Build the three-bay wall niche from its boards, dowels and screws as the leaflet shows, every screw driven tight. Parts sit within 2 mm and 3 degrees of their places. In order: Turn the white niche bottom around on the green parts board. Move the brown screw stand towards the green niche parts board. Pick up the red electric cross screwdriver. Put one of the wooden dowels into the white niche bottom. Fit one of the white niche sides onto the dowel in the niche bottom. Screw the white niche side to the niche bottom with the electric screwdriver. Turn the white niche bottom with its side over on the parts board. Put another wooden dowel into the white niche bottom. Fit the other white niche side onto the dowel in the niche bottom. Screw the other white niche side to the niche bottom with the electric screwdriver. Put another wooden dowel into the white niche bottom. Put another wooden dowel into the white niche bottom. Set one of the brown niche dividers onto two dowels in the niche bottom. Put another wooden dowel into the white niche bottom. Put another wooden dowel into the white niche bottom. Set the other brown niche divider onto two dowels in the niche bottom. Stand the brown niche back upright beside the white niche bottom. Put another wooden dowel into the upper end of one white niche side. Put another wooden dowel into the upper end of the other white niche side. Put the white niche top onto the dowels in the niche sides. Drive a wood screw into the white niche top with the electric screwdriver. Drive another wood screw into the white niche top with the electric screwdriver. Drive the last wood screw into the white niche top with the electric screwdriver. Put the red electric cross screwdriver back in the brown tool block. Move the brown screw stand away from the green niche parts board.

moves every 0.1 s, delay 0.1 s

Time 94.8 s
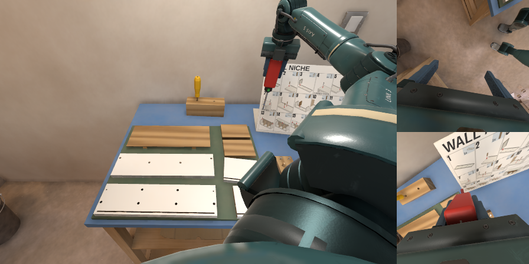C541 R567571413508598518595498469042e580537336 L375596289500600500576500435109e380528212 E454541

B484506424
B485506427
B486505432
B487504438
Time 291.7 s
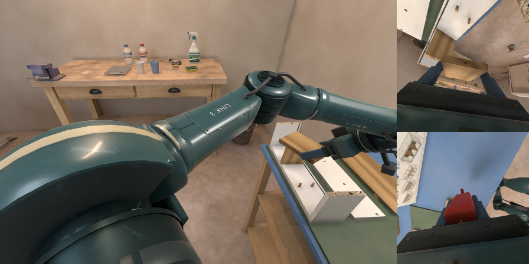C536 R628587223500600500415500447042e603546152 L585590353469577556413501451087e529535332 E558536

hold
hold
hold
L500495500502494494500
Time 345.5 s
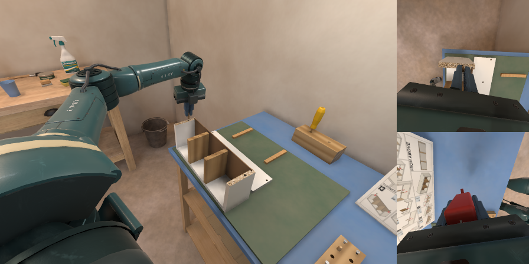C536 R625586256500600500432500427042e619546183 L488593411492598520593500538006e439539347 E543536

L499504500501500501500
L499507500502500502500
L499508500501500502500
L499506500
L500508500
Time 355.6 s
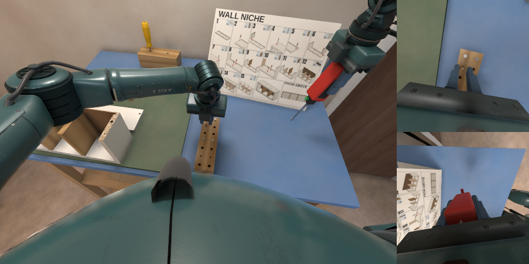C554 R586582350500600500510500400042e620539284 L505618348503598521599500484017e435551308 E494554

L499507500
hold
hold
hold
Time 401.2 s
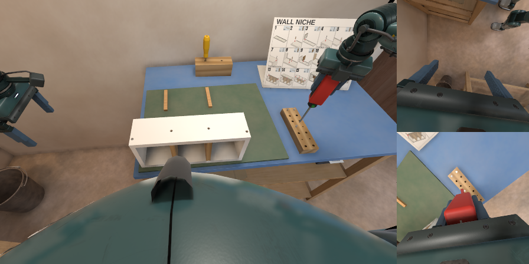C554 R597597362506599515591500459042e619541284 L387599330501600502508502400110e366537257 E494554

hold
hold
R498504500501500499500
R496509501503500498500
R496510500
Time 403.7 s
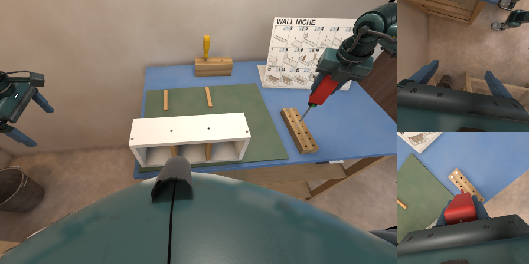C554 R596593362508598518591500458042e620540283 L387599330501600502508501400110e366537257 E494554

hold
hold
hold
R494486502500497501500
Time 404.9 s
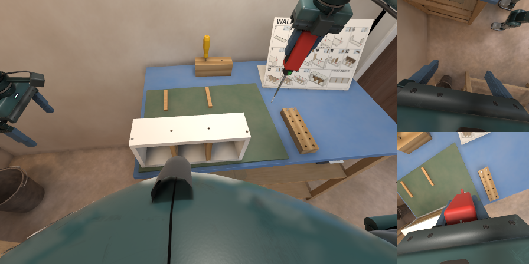C554 R561568372495598518599506491042e604535303 L387599330501600502508501400110e366537257 E494554

R441483501500486502500
R441484497500486501500
R441486493500486501500
R441487489501486501500
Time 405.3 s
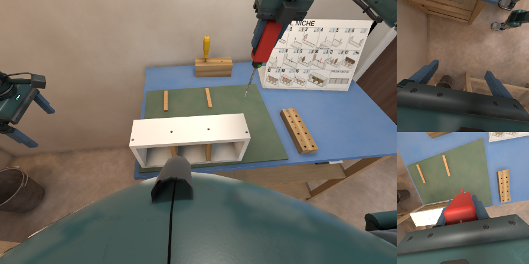C554 R535562371490598516599508513042e591532312 L387600330501600502508501400110e366538257 E494554

R443489486501486500500
R444490481500486500500
R444491477500486500500
R446493474501486499500
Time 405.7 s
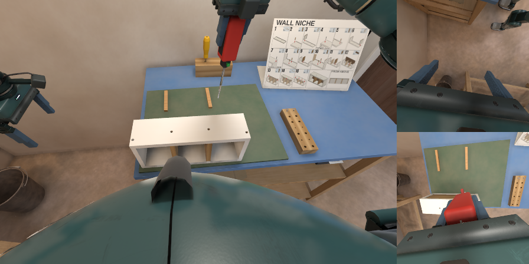C554 R511558364487598514594508533042e577530317 L387600330501600502508501400110e366538257 E494554

R448494471501486499500
R450496468501486499500
R452498464501485498500
R455501461501485497500
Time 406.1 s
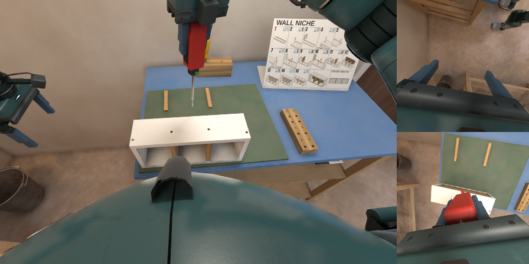C554 R491557352487598513586505550042e567528320 L387600330501600502508501400110e366538257 E494554

R459503460501485497500
R468508467501486498500
R479511475501487498500
R490508487
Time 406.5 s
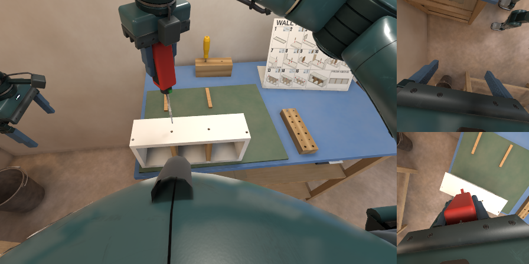C554 R476560337488599513574500568042e554527321 L387600330501600502508502400110e366538257 E494554

hold
R501499500499500500500
R501499500
R501500500
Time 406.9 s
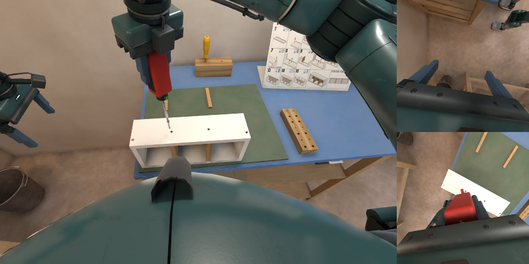C554 R474561335488599512571500571042e552528321 L387600330501600502508502400110e366538257 E494554

R503504499501500501500
R505507498502500501500
R505508498502500501500
R502507499
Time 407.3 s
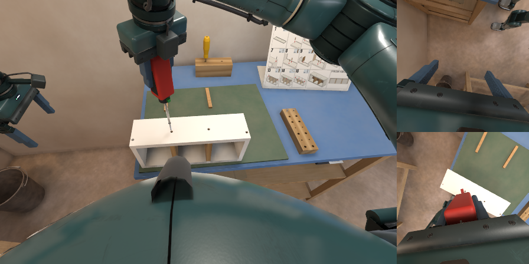C554 R475564334487598514571499571042e555530321 L387600330501600502508502400110e366538257 E494554

R501507500
R500506500
R500508500
R500510500
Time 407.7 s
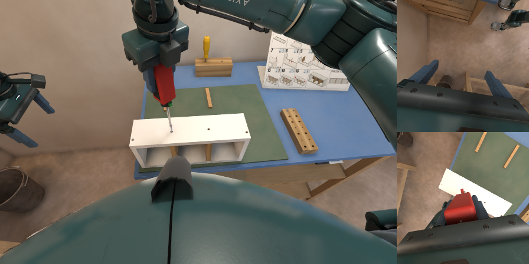C554 R476567335487598514571500570042e555532321 L387600330501600502508501400110e366538257 E494554

R500510500
R500510500
R500511500
R500514500
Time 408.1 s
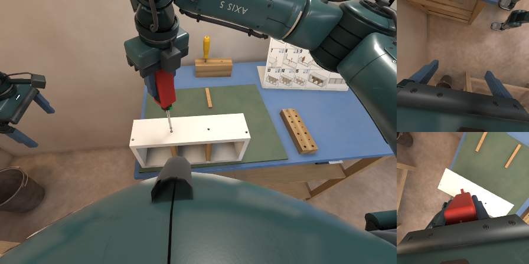C554 R475570335486598514571500571042e556533322 L387600330501600502508502400110e366538257 E494554

hold
R501515501
hold
hold
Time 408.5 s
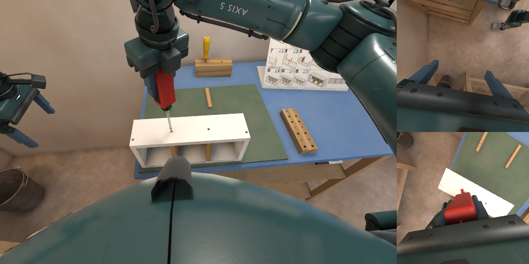C554 R475570335486598514571500571042e556534322 L387600330501600502508502400110e366538257 E494554

R500515502
hold
hold
hold
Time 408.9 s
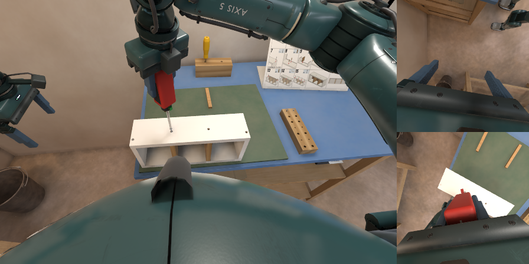C554 R475570335486598514570500571042e556534322 L387600330501600502508502400110e366538257 E494554

R500514501
R500514501
hold
R500514502
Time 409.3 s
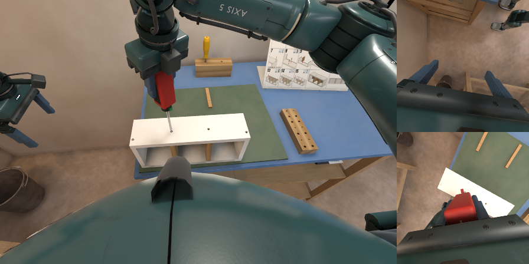C554 R475570335487598514570500571042e556534322 L387600330501600502508502400110e366538257 E494554

hold
R500514501
hold
hold
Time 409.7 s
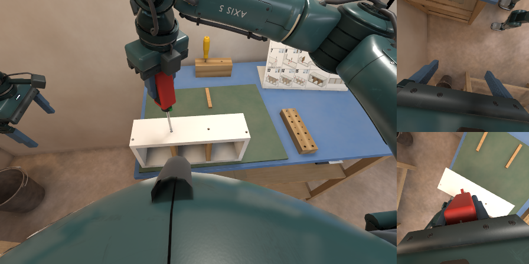C554 R475571335487598514570499571042e556534322 L387600330501600502508502400110e366538257 E494554

R501514502
hold
hold
hold
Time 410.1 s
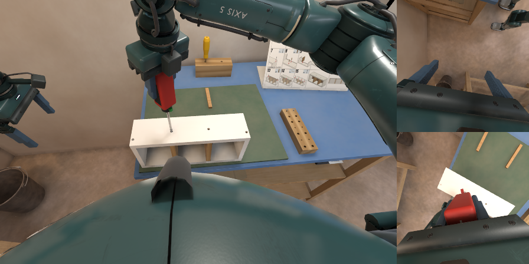C554 R475571335486598514570500571042e556534322 L387600330501600502508502400110e366538257 E494554

R500513501
R500513501
R500513502
R500513502
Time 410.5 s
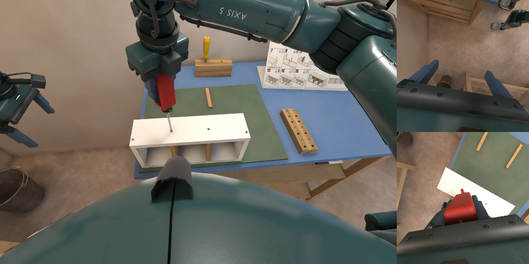C554 R475571335486598514570499571042e556534322 L387600330501600502508502400110e366538257 E494554

hold
R500513501
hold
hold
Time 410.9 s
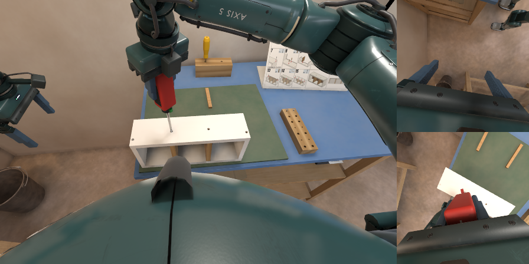C554 R475572335487598514570499571042e556535322 L387600330501600502508502400110e366538257 E494554

R501513502
hold
hold
R500513501
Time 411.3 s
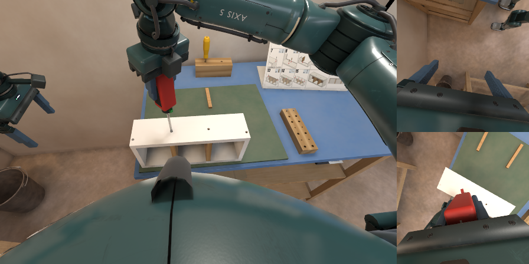C554 R475572335486598514570500572042e556535322 L387600330501600502508502400110e366538257 E494554

hold
R500513502
hold
hold
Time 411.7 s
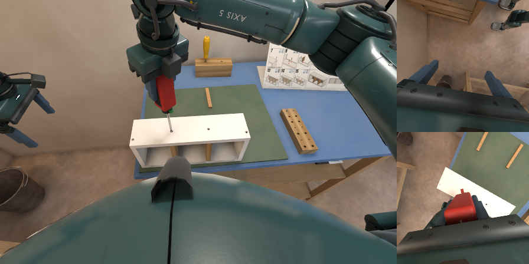C554 R475572335486598514570500572042e556535322 L387600330501600502508502400110e366538257 E494554

R500513501
hold
R500513502
R501513502
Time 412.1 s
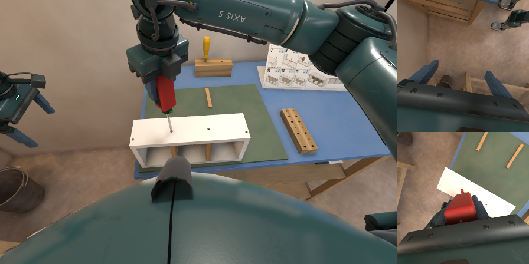C554 R475573335487598514570499572042e556535322 L387600330501600502508502400110e366538257 E494554

hold
R500513502
R500514502
hold
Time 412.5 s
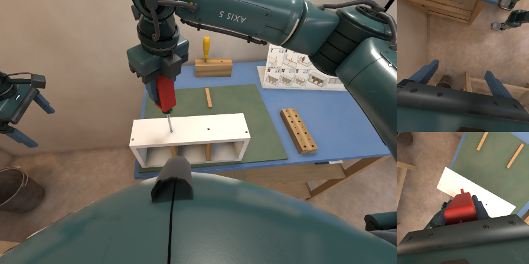C554 R475573335486598514570500572042e556535322 L387600330501600502508502400110e366538257 E494554

hold
hold
R501514502
hold
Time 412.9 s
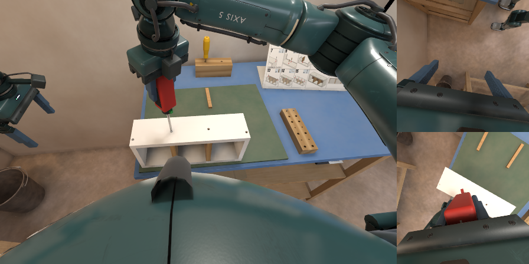C554 R475573335486598514570500572042e556535322 L387600330501600502508502400110e366538257 E494554

hold
R500514502
hold
hold
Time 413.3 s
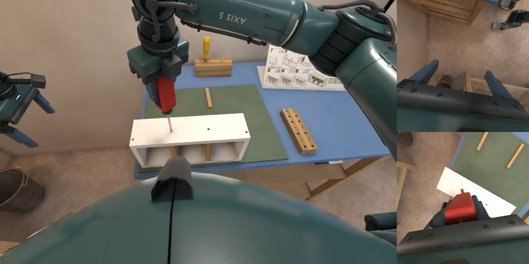C554 R475573335486598514570500572042e556535322 L387600330501600502508502400110e366538257 E494554

R500514502
hold
R501514502
hold
